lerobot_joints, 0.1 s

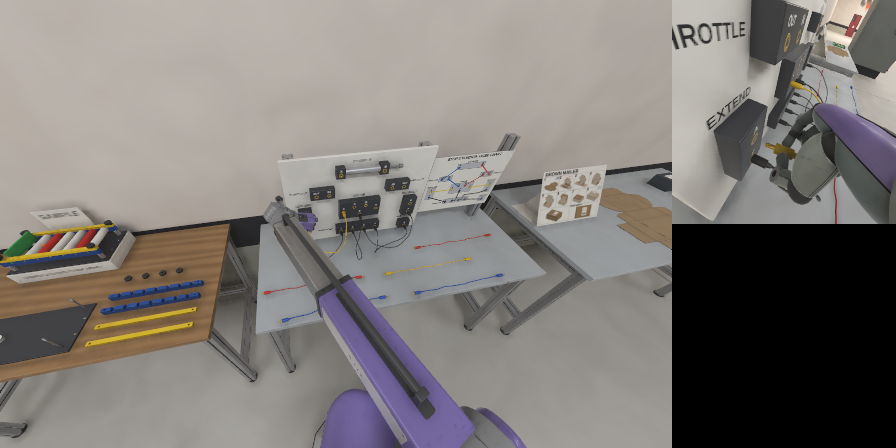R joints -45 86 277 -44 -82 123, 718 472 204, 37 16 -92, 41 -91 1, 0, tips 18 36 104, 20 58 104, 7 33 70, -8 29 65, -17 31 57. Torso joints 696. Base. Camera 36 191 920, 70 15 -70, 21 -98 0
{"j1.pos": -45.0, "j2.pos": 85.8, "j3.pos": 277.4, "j4.pos": -43.6, "j5.pos": -82.0, "j6.pos": 123.3, "grip.pos": 0, "thumb_x.pos": 17.8, "thumb_y.pos": 35.6, "thumb_z.pos": 104.5, "index_x.pos": 19.6, "index_y.pos": 58.1, "index_z.pos": 103.9, "middle_x.pos": 6.6, "middle_y.pos": 32.6, "middle_z.pos": 70.1, "ring_x.pos": -8.1, "ring_y.pos": 28.7, "ring_z.pos": 64.5, "little_x.pos": -17.2, "little_y.pos": 31.2, "little_z.pos": 56.8, "t1.pos": 696.5, "forward.pos": 0.0, "left.pos": 0.0, "turn_left.pos": 0.0}

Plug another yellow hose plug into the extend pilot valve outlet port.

{"j1.pos": -44.7, "j2.pos": 86.2, "j3.pos": 288.2, "j4.pos": -42.3, "j5.pos": -83.0, "j6.pos": 125.1, "grip.pos": 0, "thumb_x.pos": 18.8, "thumb_y.pos": 43.5, "thumb_z.pos": 99.7, "index_x.pos": 20.9, "index_y.pos": 49.9, "index_z.pos": 98.9, "middle_x.pos": 6.6, "middle_y.pos": 32.6, "middle_z.pos": 70.1, "ring_x.pos": -8.5, "ring_y.pos": 29.0, "ring_z.pos": 63.6, "little_x.pos": -16.7, "little_y.pos": 31.2, "little_z.pos": 57.3, "t1.pos": 696.5, "forward.pos": 0.0, "left.pos": 0.0, "turn_left.pos": 0.0}
